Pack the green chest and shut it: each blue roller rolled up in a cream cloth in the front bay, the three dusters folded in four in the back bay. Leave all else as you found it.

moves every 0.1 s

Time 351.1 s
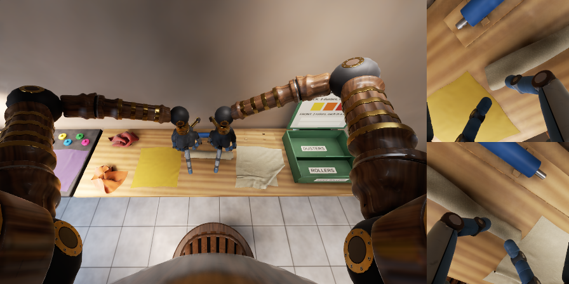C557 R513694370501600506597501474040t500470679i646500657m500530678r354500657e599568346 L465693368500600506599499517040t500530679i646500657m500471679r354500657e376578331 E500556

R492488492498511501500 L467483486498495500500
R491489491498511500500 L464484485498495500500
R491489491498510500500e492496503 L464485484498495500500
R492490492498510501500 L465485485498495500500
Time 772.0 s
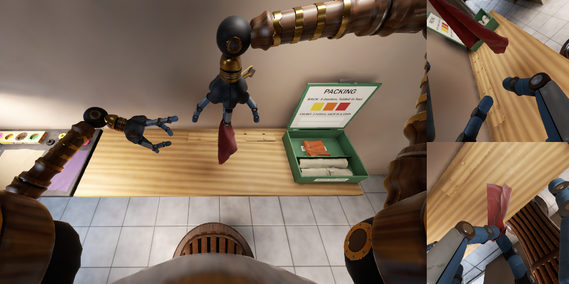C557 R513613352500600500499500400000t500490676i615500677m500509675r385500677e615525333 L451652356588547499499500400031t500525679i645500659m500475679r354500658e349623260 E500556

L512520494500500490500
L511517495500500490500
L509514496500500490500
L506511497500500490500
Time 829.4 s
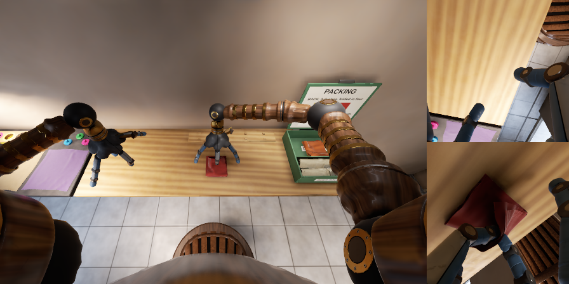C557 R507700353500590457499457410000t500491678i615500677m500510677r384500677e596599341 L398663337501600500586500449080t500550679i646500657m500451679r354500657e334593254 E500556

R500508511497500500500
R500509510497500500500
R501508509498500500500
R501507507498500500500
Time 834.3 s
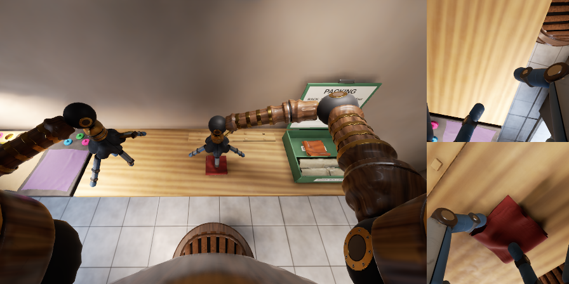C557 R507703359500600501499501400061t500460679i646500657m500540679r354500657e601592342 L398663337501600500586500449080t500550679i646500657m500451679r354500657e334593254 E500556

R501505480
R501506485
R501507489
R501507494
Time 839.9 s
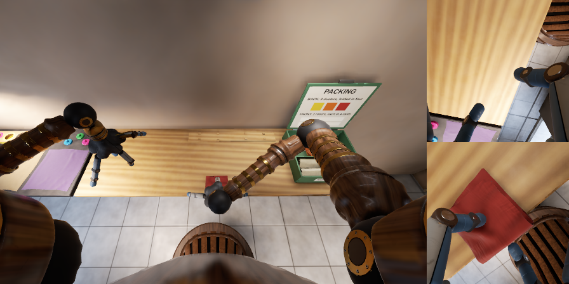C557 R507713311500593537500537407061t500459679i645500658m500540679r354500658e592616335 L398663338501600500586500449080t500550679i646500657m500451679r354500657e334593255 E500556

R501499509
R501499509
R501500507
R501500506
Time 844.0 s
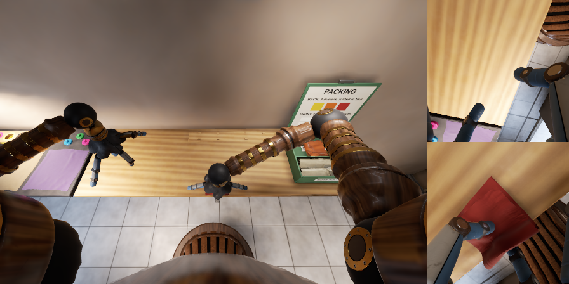C557 R506709317500599514500514401025t500480679i644500659m500524679r358500661e600605337 L398663338501600500586500449080t500550679i646500657m500451679r354500657e334593255 E500556

R501499497501500500500m500495500
R501500497502500500500t500505500m500495500
R501500497m500494500
R501499497501500500500t500505500m500494500
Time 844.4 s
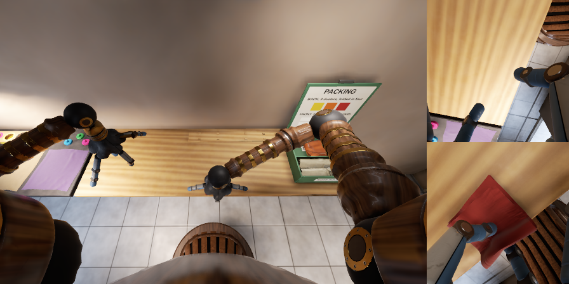C557 R507709316500599515500515401014t500485679i644500659m500518679r358500661e599606337 L398663338501600500586500449080t500550679i646500657m500451679r354500657e334593255 E500556

R501499498501500500500m500494500
R501500498501500500500t500503498m500495497
R501500498501500500500t500508496i499500501m500488494r499500499
R501499499502500500500t500505500i502500498m500495500r496500496
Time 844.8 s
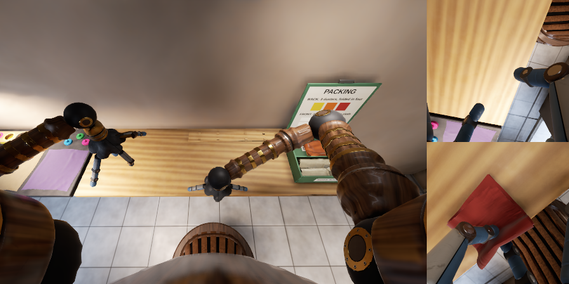C557 R507709316501599517500517401001t500490677i644500660m500511677r359500662e599607337 L398663338501600500586500449080t500550679i646500657m500451679r354500657e334593255 E500556

Rt500502502m500499502
Rt500501499i502500498m500497498r495500496
Rt500510494i499500501m500485491r499500499
Rt500516490i495500504m500478486r503500503
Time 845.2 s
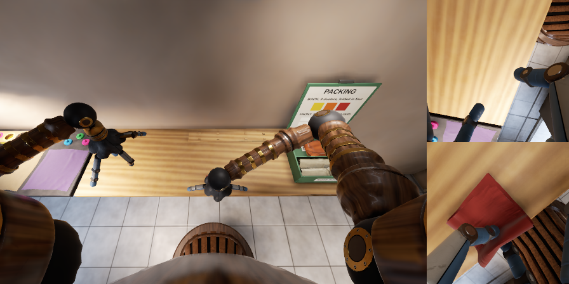C557 R507709316501598518500518402000t500491678i643500661m500511678r357500661e599607337 L398663338501600500586500449080t500550679i646500657m500451679r354500657e334593255 E500556

Rt500516491i492500507m500477486r508500506
Ri491500507r508500506
Ri492500506r508500506
Ri492500505r508500505
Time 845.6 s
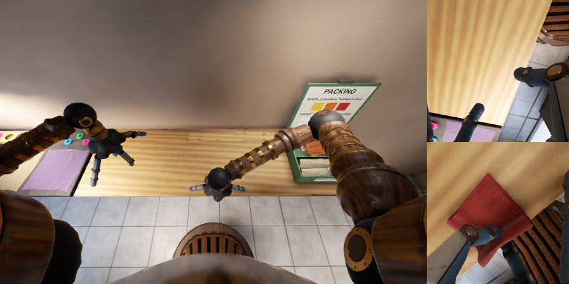C557 R507709316501598518500518402000t500491679i633500668m500511679r366500668e599607337 L398663338501600500586500449080t500550679i646500657m500451679r354500657e334593255 E500556

Ri494500504r508500505
Ri495500503r508500505
Ri494500503r508500505
Rr508500504
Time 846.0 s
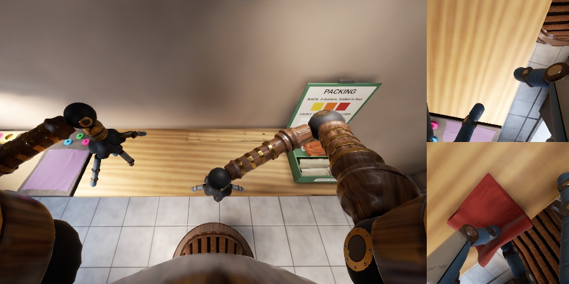C557 R507709316501598518500518402000t500491679i625500673m500511679r376500674e599607337 L398663338501600500586500449080t500550679i646500657m500451679r354500657e334593255 E500556

Ri495500502r505500502
Ri494500503r503500501
Ri494500503r504500502
Ri494500503r504500502
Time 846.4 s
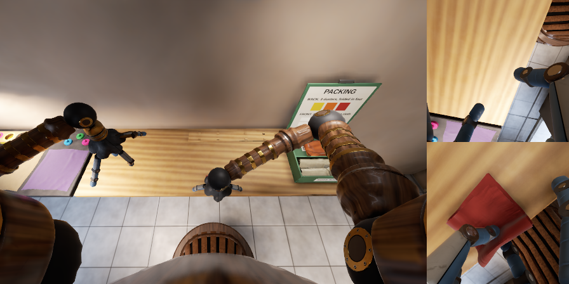C557 R507709316501598518500518402000t500491679i618500676m500511679r382500676e599607337 L398663338501600500586500449080t500550679i646500657m500451679r354500657e334593255 E500556

hold
R500497499
R500494500i499500500
R501491502501500500500
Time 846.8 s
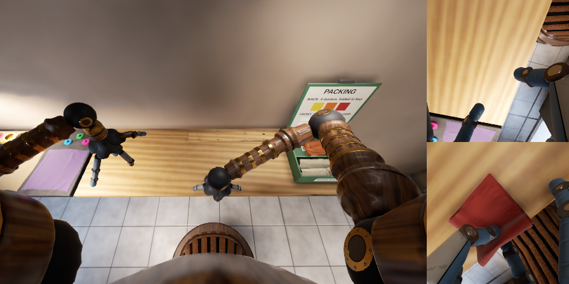C557 R506707316501598518500518402000t500491679i615500677m500511679r384500677e599606337 L398663338501600500586500449080t500550679i646500657m500451679r354500657e334593255 E500556

R501487504502500500500
R501484504e500488505
R501483504501500500500
R501482505
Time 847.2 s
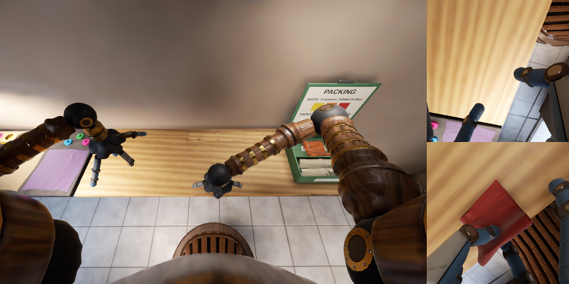C557 R506701318501598520500520402000t500491679i615500677m500511679r384500677e599602339 L398664338501600500586500449080t500550679i646500657m500451679r354500657e334593255 E500556

R501482506501500500500
R502482507502500500500
R502481508504500500500
R503480508504500500500
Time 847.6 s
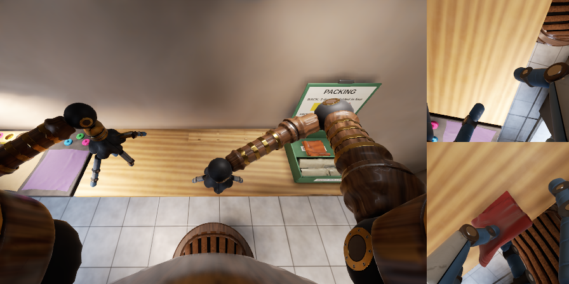C557 R507693322501597524500524403000t500491679i615500677m500511679r384500677e600597340 L398664338501600500586500449080t500550679i646500657m500451679r354500657e334593255 E500556

R504479509504500500500
R505478511504500500500
R507479511503500500500
R509480510503500500500e508482502
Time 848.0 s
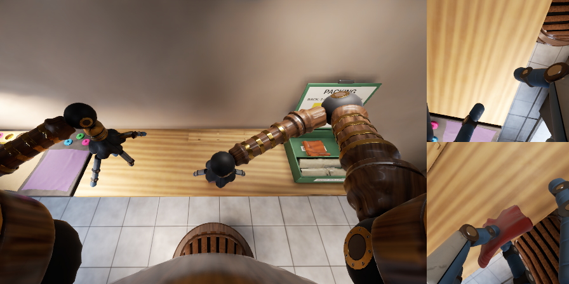C557 R509683327500596528500528404000t500491679i615500677m500511679r384500677e603591341 L398664338501600500586500449080t500550679i646500657m500451679r354500657e334593255 E500556

R510481510504500500500e509482502
R513482509504500500500e513484499
R517483509503500500500e518482496
R523483511503500500500e525478493
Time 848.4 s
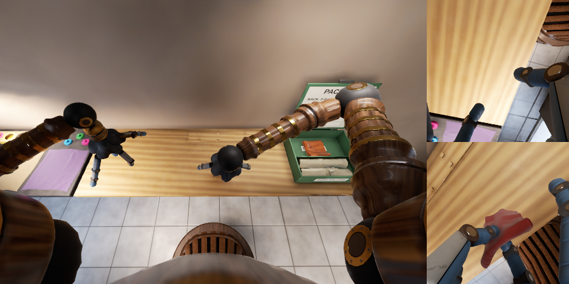C557 R515675332500594533500533406000t500491679i615500677m500511679r384500677e609583341 L398664338501600500586500449080t500550679i646500657m500451679r354500657e334593255 E500556

R528483513503500500500e529477489
R532484514503501500500e533475486
R534484515503500500500
R537485515503500500500
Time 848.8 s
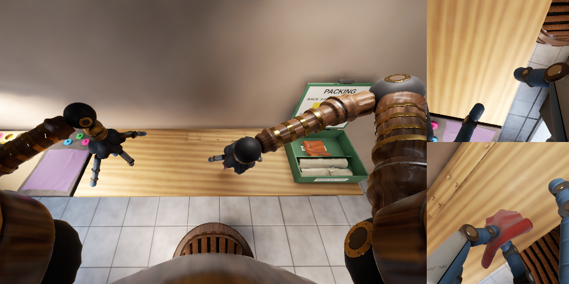C557 R529668339500593537500537407000t500491679i615500677m500511679r384500677e623572334 L398663338501600500586500449080t500550679i646500657m500451679r354500657e334593255 E500556

R538486516503500500500
R539487516504500500500e536472472
R540488515504500500500
R539491514503500500500
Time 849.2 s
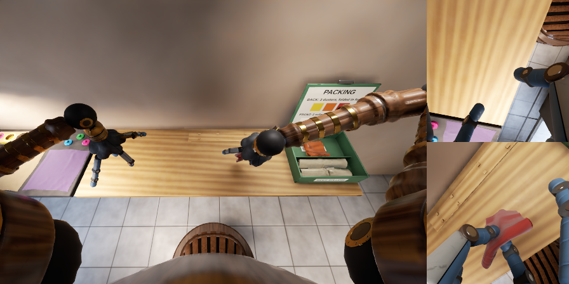C557 R546664346500591542500542409000t500491679i615500677m500511679r384500677e640561322 L398664338501600500586500449080t500550679i646500657m500451679r354500657e334593255 E500556

R538494514503501500500
R536495513503501500500e525480470
R535496512502500500500e521478471
R535496511502500500500e520480470
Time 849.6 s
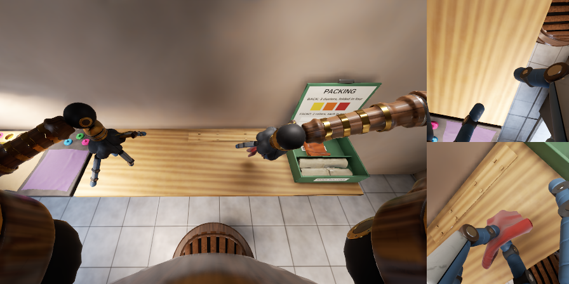C557 R561661352500589545500545411000t500491679i615500677m500511679r384500677e651551308 L398663338501600500586500449080t500550679i646500657m500451679r354500657e334593255 E500556

R536496510502500500500e519482469
R537496510502500500500e517483469
R537497510502500500500e515483470
R537497509e512484471
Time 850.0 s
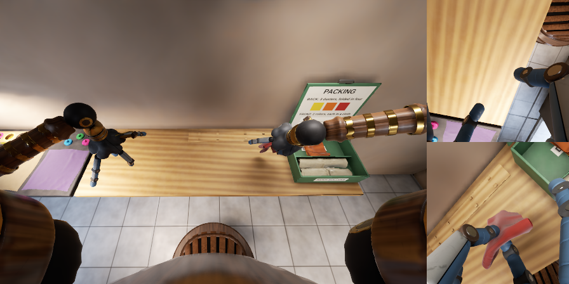C557 R577660357500588547500547412000t500491679i615500677m500511679r384500677e659544294 L398663338501600500586500449080t500550679i646500657m500451679r354500657e334593255 E500556

R537497509502500500500e511484472
R537497509e511491471
R537497509502500500500e514501467
R537497509e512503469
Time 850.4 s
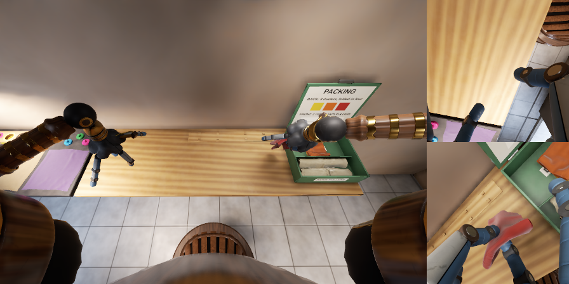C557 R593659362500587549500549413000t500491679i615500677m500511679r384500677e664540280 L398664338501600500586500449080t500550679i646500657m500451679r354500657e334593255 E500556

R537498508502501500500e507495476
R536498508502501500500e506495478
R535498509502500500500e507505476
R535498509502500499500e507505478
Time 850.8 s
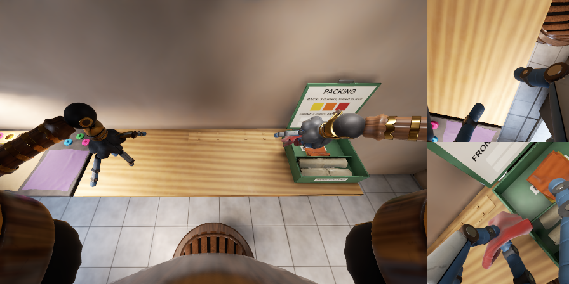C557 R609658366500586551499551414000t500491679i615500677m500511679r384500677e668539268 L398664338501600500586500449080t500550679i646500657m500451679r354500657e334593255 E500556

R535499508502500500500e503498484
R533498509502500500500e500493491
R532499510502500500500e499492495
R533499511502500499500e500497495
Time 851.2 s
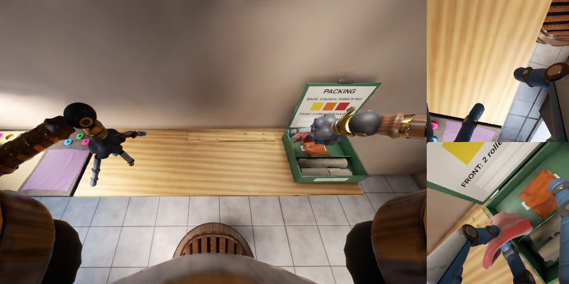C557 R624658371500585553500553415000t500491679i615500677m500511679r384500677e668536263 L398663338501600500586500449080t500550679i646500657m500451679r354500657e333593255 E500556

R534499511e503506491
R534500511502500500500e502505494
R536501511e500498499
R535501511502500500500e498494504
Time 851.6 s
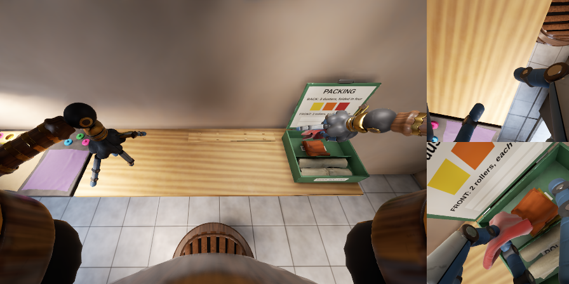C557 R639659376500584555500555416000t500491679i615500677m500511679r384500677e669536260 L398663338500600500586500449080t500550679i646500657m500451679r354500657e333593255 E500556

R533501511502501500500e499499503
R529501510e501506501
R526502507502500499500e501506501
R520502505e501505502
